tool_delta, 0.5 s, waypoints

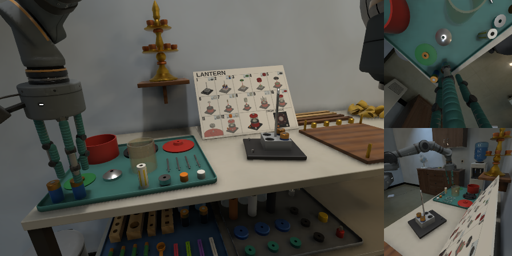R -283 206 389, -7 99 8, 98 5 19, 42. Base. Camera 286, -2 30 95, 100 7 0

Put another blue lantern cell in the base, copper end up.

R498501522500500500500 B500500500
